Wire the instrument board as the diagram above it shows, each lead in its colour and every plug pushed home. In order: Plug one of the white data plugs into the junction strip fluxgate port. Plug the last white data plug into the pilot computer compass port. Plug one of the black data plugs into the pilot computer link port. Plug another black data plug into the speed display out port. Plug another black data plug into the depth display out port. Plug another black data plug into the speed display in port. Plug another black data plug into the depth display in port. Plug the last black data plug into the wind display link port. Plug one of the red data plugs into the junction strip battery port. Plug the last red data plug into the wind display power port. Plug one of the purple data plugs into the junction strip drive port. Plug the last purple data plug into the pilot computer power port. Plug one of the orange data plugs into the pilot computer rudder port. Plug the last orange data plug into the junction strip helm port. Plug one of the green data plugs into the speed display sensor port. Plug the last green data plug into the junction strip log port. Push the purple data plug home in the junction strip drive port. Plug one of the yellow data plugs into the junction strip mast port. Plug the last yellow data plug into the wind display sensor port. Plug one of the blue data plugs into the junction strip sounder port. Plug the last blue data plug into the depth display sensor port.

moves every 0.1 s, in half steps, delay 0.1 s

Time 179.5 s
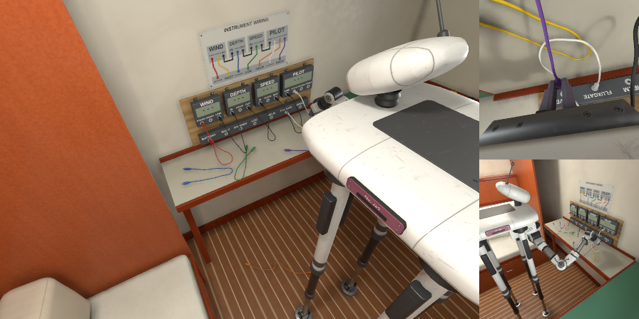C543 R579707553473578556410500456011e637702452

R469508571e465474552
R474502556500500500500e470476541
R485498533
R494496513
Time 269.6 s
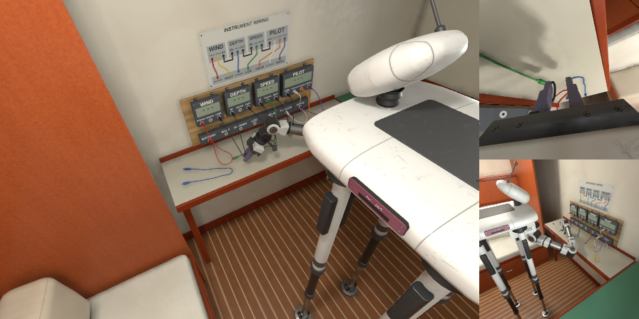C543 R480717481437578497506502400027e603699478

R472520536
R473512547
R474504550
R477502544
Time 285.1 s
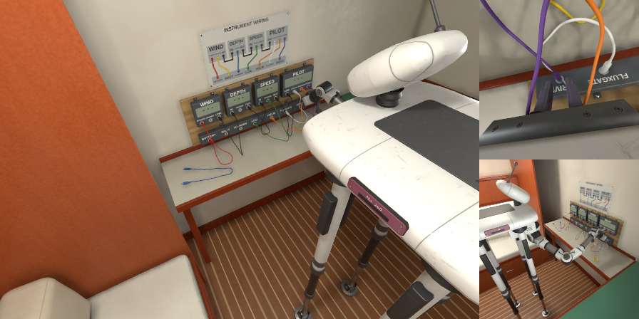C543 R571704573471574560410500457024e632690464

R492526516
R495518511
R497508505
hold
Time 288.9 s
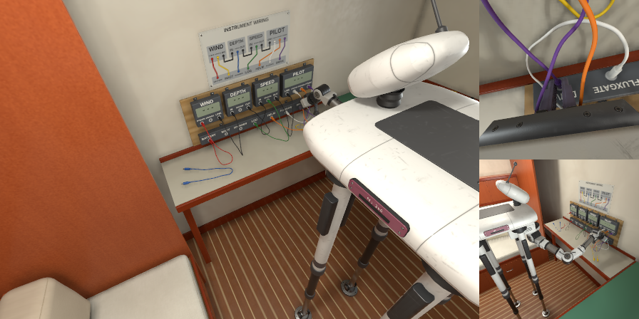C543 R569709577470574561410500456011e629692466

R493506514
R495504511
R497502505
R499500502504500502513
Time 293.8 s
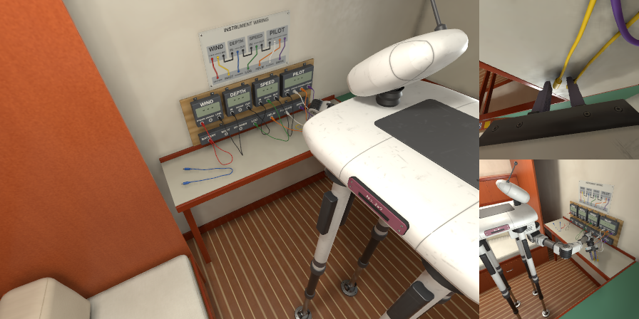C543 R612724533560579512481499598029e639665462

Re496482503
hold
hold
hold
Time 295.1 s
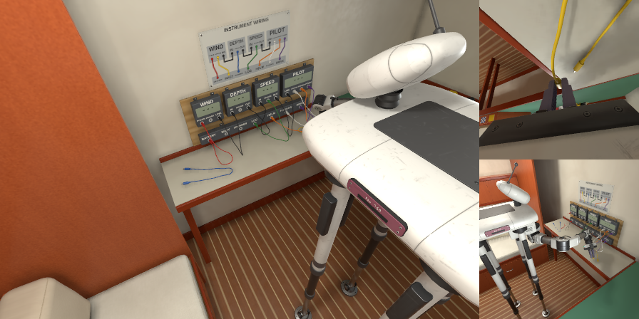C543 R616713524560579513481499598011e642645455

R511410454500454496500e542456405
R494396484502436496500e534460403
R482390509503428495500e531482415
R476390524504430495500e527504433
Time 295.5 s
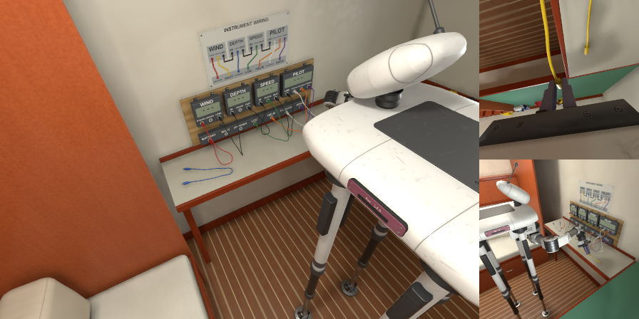C543 R618695514555577531451500587011e651635435

R470394541504436495500
R466398553506442496500
R463404564506448496500
R461410568505452498500e491494518
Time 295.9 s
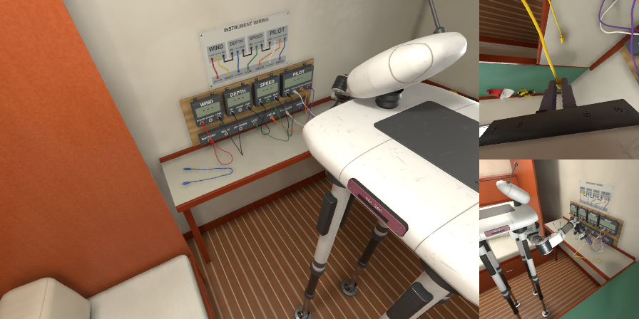C543 R612673522537574556416500555011e654635425

R461412570505454498500e488492525
R461408568507454499500e488498530
R465404561507452499500e491504529
R470400550507448499500e492506527
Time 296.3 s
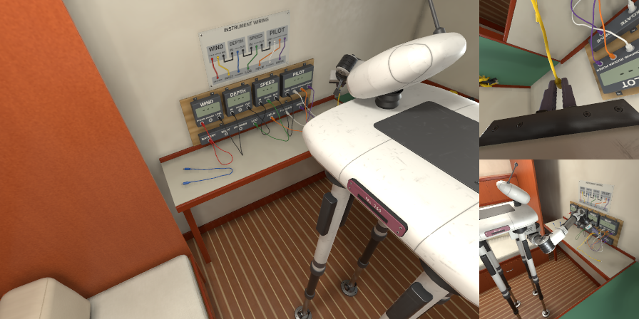C543 R603653536516572568403500523011e652634431

R479394534509444500500e493510525
R487388523508442502500e493510525
R493388510508442502500e487506532
R495394502506446501500e481498535
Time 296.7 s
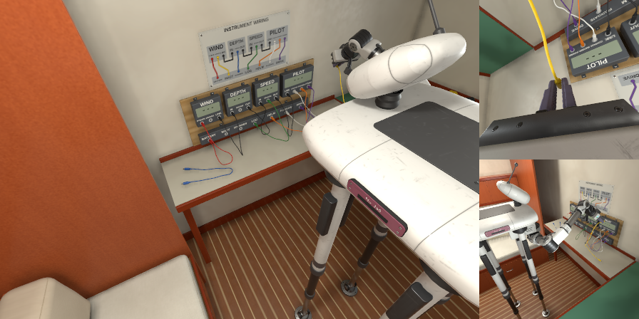C543 R599630544487568572401499483011e650636436

R498414499506464501500e480488528
R497434501504484500500e481480517
R500452500504496500500e486476507
R500462500
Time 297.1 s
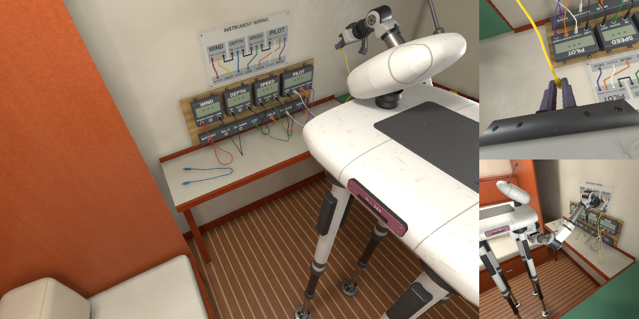C543 R598613544468565569409500458011e646633442

R502478501
R500492500
hold
R500500500
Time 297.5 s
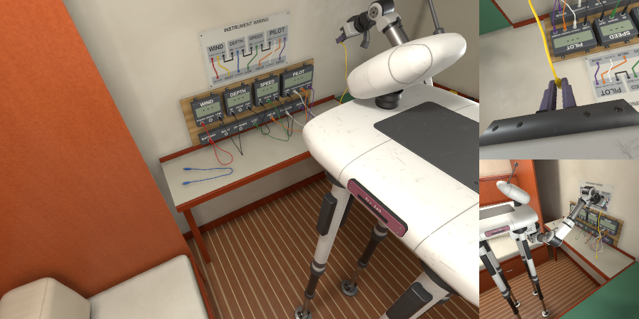C543 R598606544467564569410500457011e644630443

hold
hold
hold
hold
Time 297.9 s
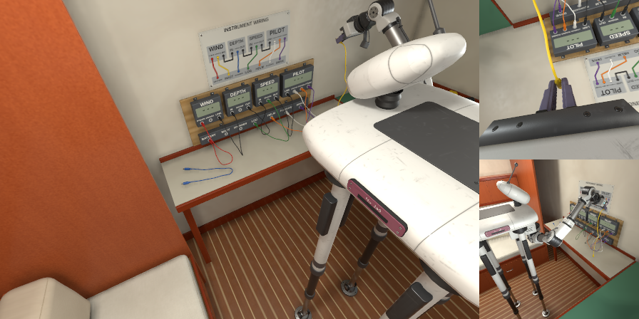C543 R598606544467564569410500457011e644630443

hold
hold
hold
hold
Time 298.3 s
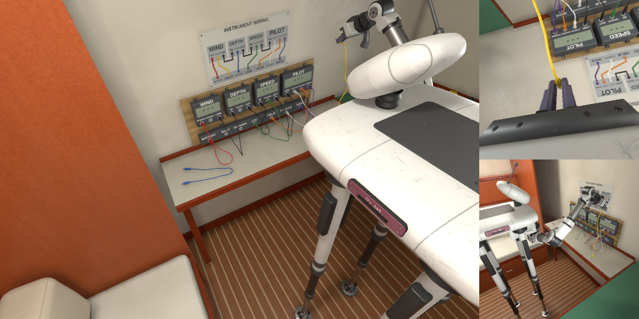C543 R598606544467564569410500457011e644630443

R491502491
R479504484
R463504476
R447504471
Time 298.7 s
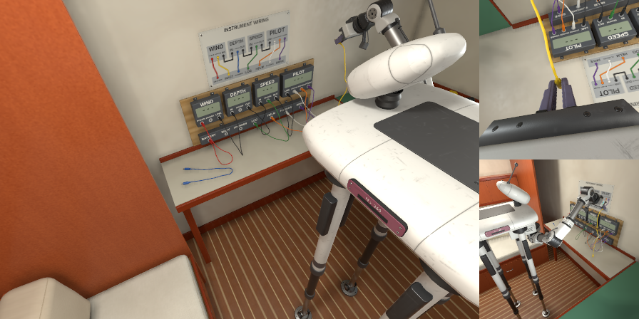C543 R596607543467564569410501457011e645631442

R427504461e501488489
R410502451e497478488
R402500445e490488506
R400498444499498502500e483494523
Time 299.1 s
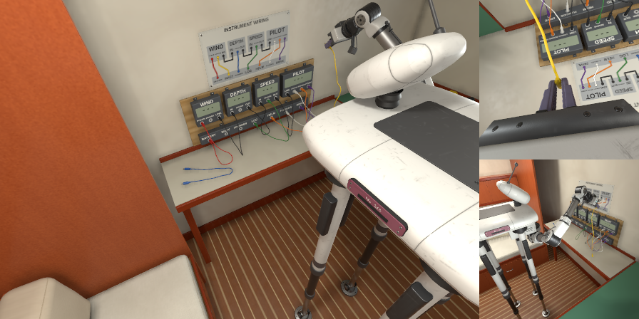C543 R584608536468564570410501457011e645628440

R398500445e477498535
R398500445e471492539
R398500443e464492545
R400500444e455490549
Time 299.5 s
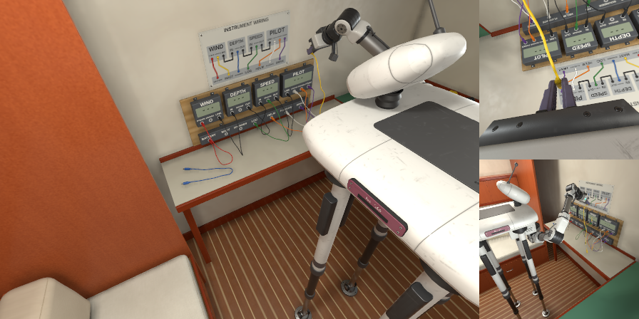C543 R562608524467564569410500457011e640627447

R399504446498500499500e445494560
R399510446e443482551
R399520446496500498500e438482546
R404532446493500497500e436486547
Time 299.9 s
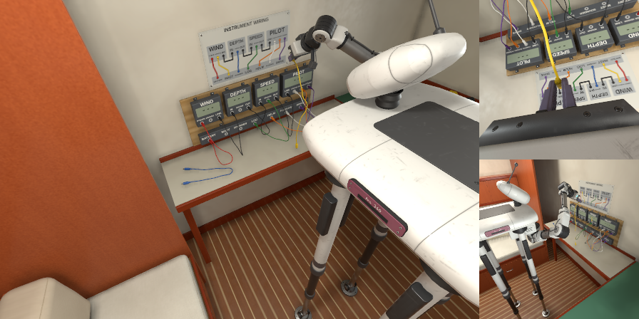C543 R538609511467565569410500457011e630624458

R410550451493498497500e442488539
R417564455495498497500e444500540
R423574457496498498500e443516546
R427580459496500498500
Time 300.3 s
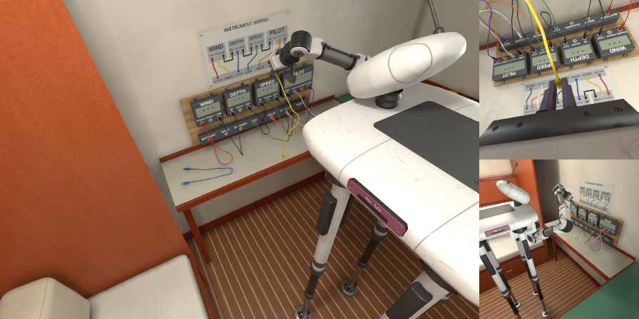C543 R519618501468568566410500457011e617622467

R430584461496500498500
R434586462496500498500
R437590464496500498500e439526540
R442592464496500498500e436534543
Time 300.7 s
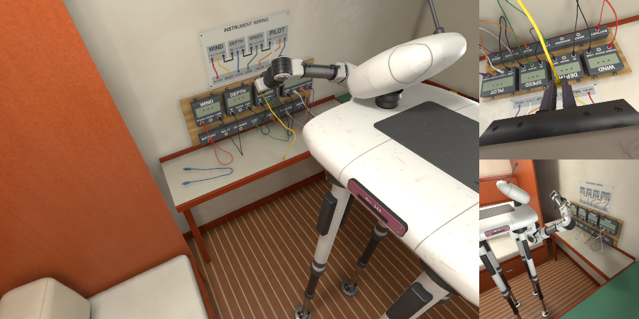C543 R504636492469570565410500457011e606624474

R447598466496500498500e444528534
R454600467496500498500e451518524
R460602468494498499500e455522521
R465606470494498499500e458526520
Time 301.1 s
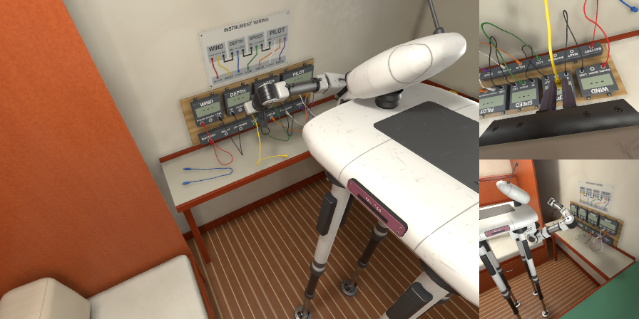C543 R493657485471572563410500457011e593629481

R469608472495500497500e453528520
R469608472495500497500e449532520
R468606474495500497500e445536518
R466606482495500497500e446540517
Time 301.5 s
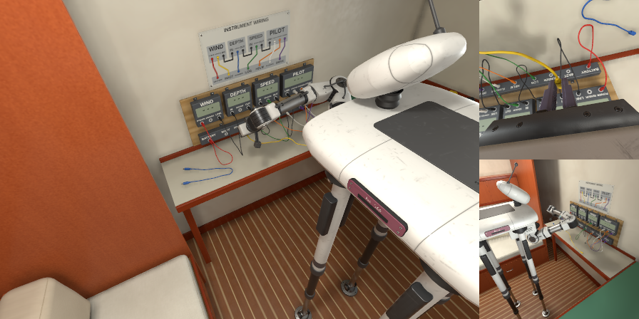C543 R487677480471574560410500457011e583635485

R460600505495500497500e453544515
R454588536495498497500e461550513
R451570563495498497500e475544510
R450550583e483536508
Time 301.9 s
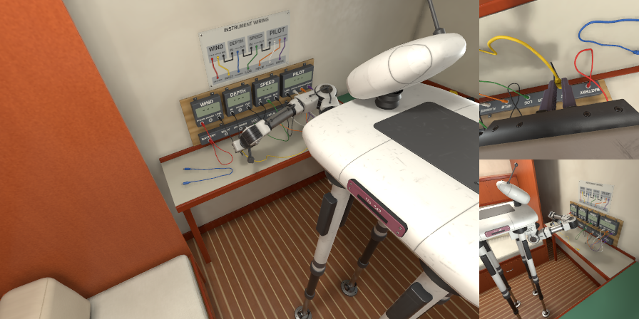C543 R477701481473578557410500457011e573645489

R451530594e487526505
R456514599e488520503
R465506598500500500500e488514501
R472504593e493512501
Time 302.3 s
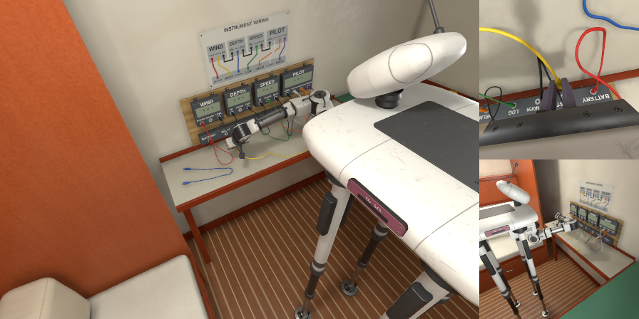C543 R467709499473579556410500457011e569651490

R477502577e493510501
R481500560e493508501
R489498532
R497498512
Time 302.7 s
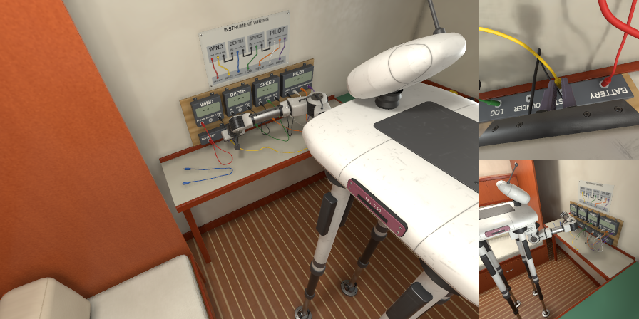C543 R462710516473579555410500457011e567653490

hold
hold
hold
hold
R488502497
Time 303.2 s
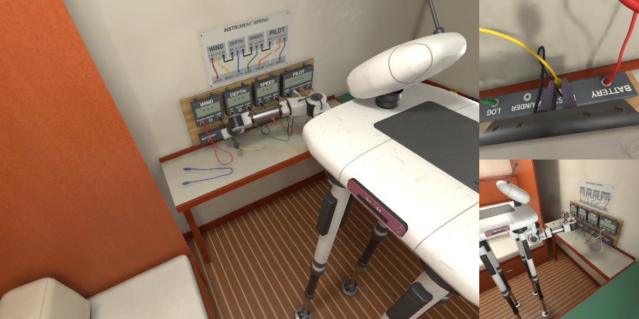C543 R461710517473579556410500457011e566653490

R479504492
R482504496
R495500502
R509498509
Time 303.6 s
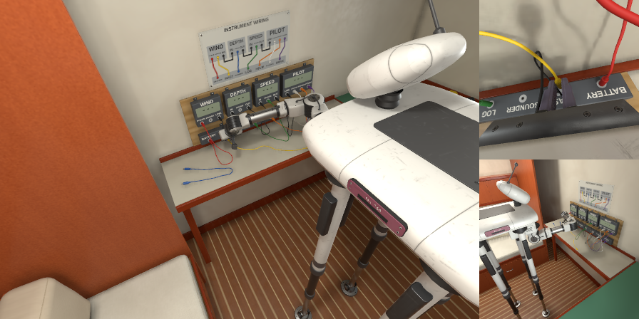C543 R458710516473579556410500457011e563654490

R518496513
R513496510
hold
R500500500
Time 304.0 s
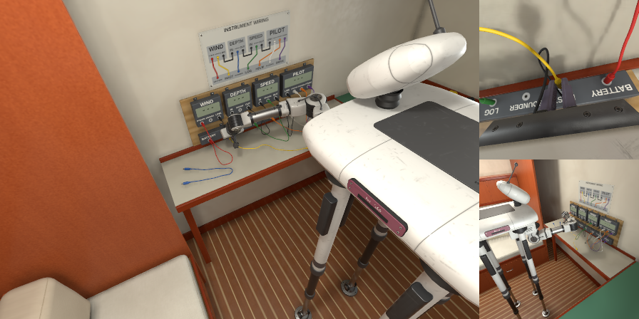C543 R461709518473579556410500457011e566654490

hold
R501500503
R495500511502500501500
R490500517504502502500
R488502521e487498499
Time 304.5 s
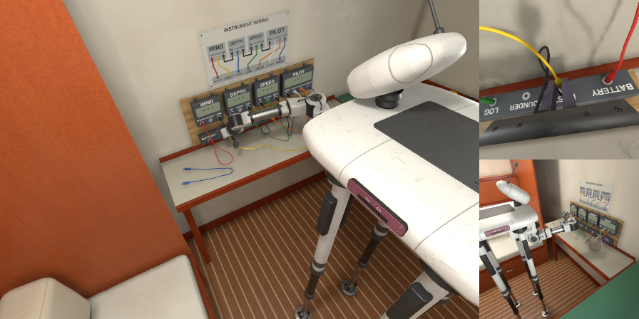C543 R461709519473579556410500457011e566654490

R489502519
R491502518
R490504522
R488506525
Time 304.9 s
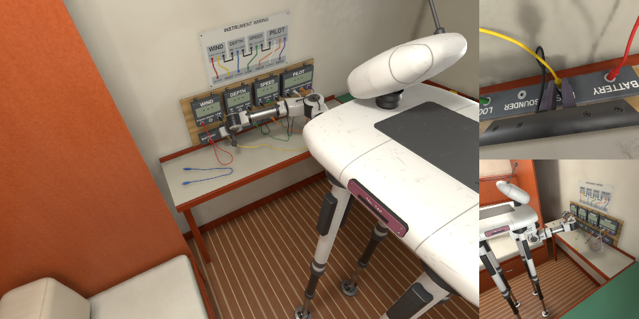C543 R458709522474578557409500458011e564654490

R487506527
hold
hold
hold
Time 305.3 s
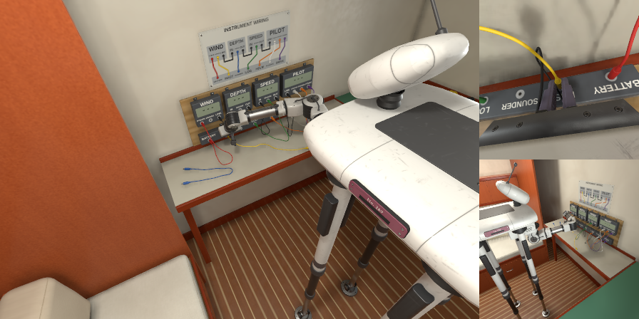C543 R458709523474579556409501458011e562655490

R492506516
R494504513
R497502507
R499500502503500504513
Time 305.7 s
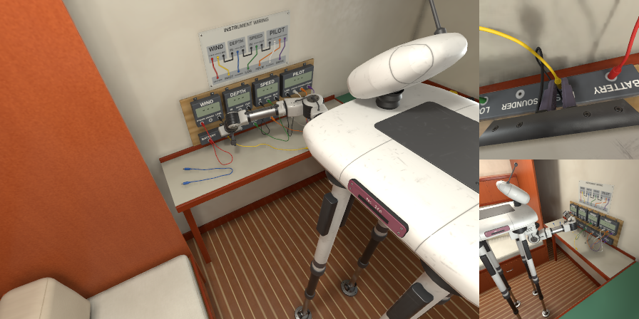C543 R458709523474579556409501458011e563655490

hold
hold
hold
hold
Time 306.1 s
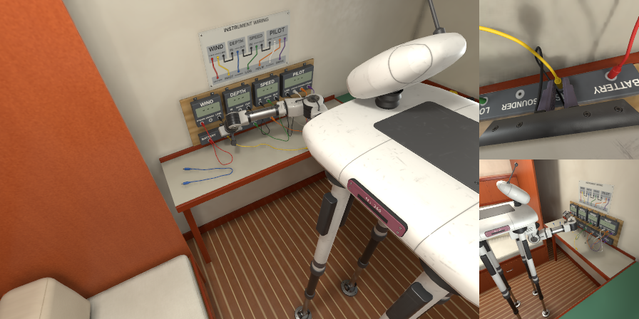C543 R458709524473578557409500458022e563655490

hold
R502498496
R508484484e512482499
R517468468e519472498
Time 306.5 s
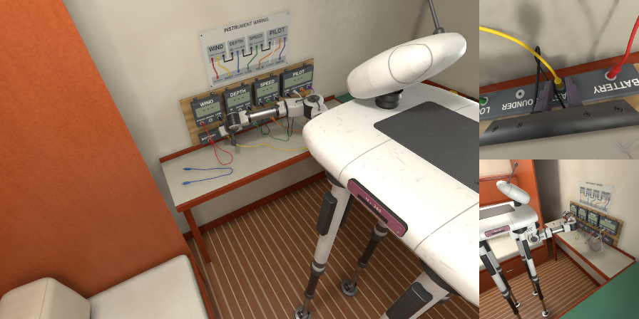C543 R458709523473578557409500458024e563655490

R528464445e523472498
R536474424e529478498
R542486411e528478498
R547496405e528482498
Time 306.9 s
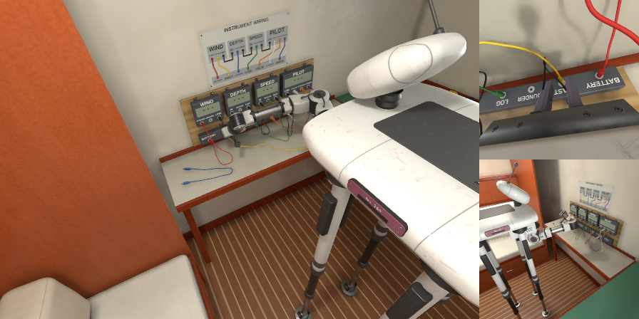C543 R464703510473577557410500457024e568650490

R549498401e521484497
R550500402500502500500e517484497
R562502416498514499500
R576504436496530498500
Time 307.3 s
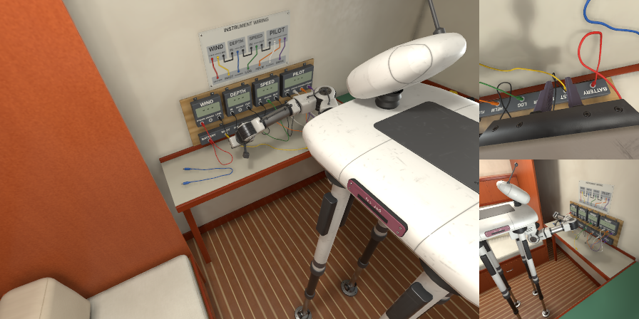C543 R475703490473577558409500459024e573646489

R587504475495550497500e505494498
R594506507495566497500e511498501
R600508523495572497500e518482495
R603510526494574499500e528468491
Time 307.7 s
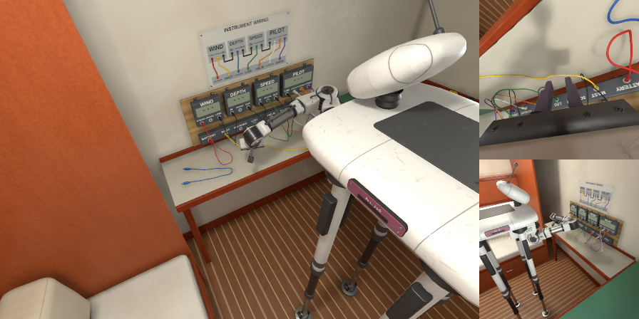C543 R493704486497579561400499496024e576645489

R607508526493574501500e541470488
R607506526493574501500e547466485
R607508526495572502500e553476485
R605506525495572502500e559494488
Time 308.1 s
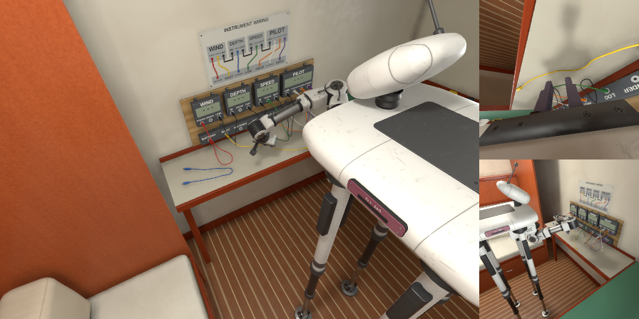C543 R516705491527582550412499548024e584639486

R606508523495572502500e568508488
R604508523496572503500e571512485
R600508523496572505500e567490476
R596508521497570505500e561474469
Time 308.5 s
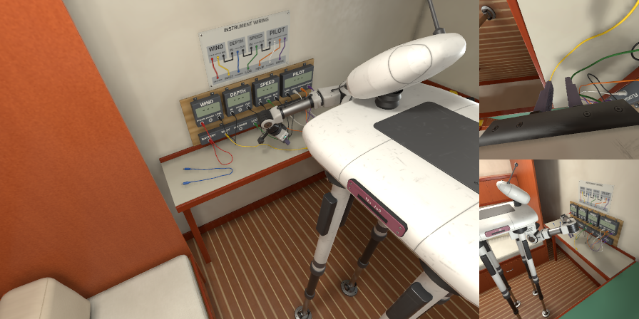C543 R536707495544584531443500582024e598639483

R593514519498566504500e560486471
R583524517498556504500e558508476
R563536512499534502500
R539540505500514500500
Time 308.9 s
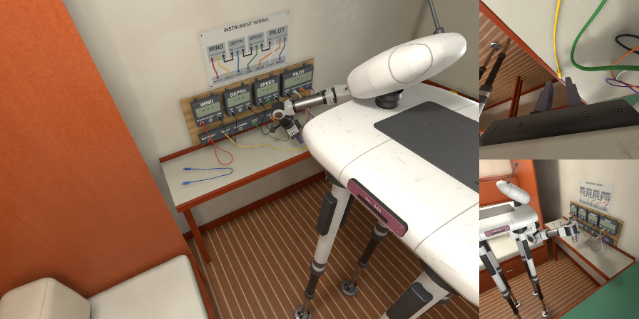C543 R557711500550587504491500600024e611637477

R520526500
hold
R500500500
hold
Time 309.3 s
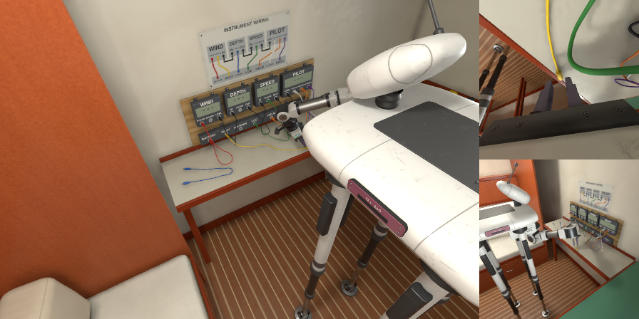C543 R561716500550587503494500600024e615640476

R500502500
R508516502
R519530502
R522534504
R519530502
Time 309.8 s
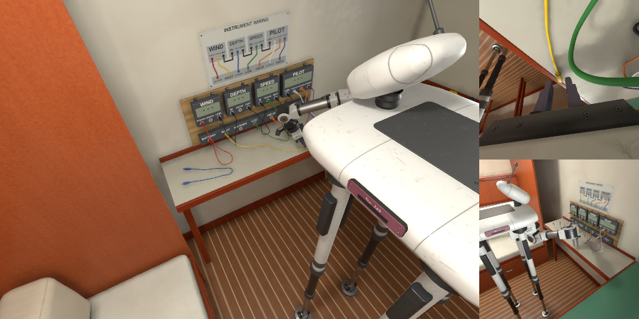C543 R562719500550586503493500600024e616641476

R515526501
R511522501
R506512501
hold
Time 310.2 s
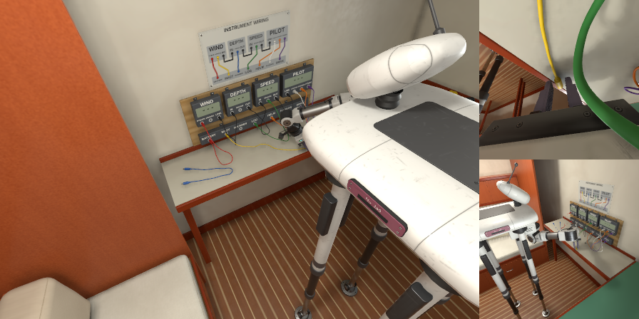C543 R566725501550587503493500600024e619644476

hold
R502502501500500500475
hold
hold
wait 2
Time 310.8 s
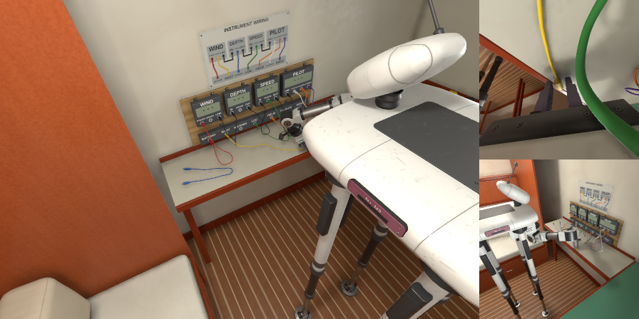C543 R566725501550587504493500600019e619645476

R501502498
hold
hold
R501478498e501480494
R498454499e503464488
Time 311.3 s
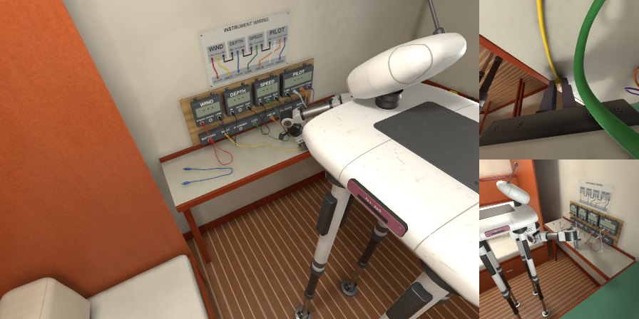C543 R566725501550587504493500600011e619645476

R488432501500494500500
R475424501500486500500
R445430500500472500500
R418438501500458500500
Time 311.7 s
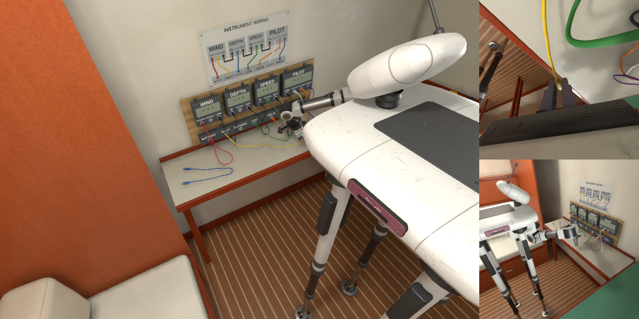C543 R564712501550587506489500599011e618637473

R402446502500450500500e437472521
R397448502500446500500e433472519
R395450502500446500500e434478518
R395450503500448500500e435482516
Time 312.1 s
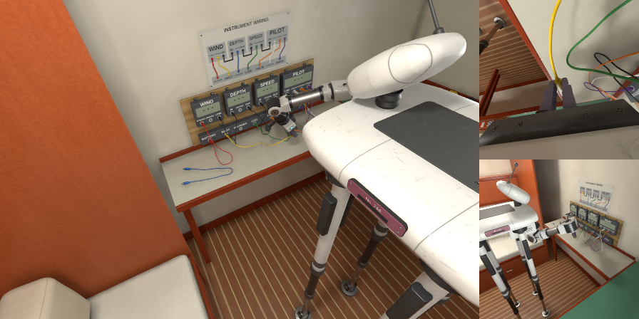C543 R544700501545587522455500590011e606631477

R394454505500450500500e433486515
R392456504499450502500e435486511
R393456503499450502500
R391456502502450501500
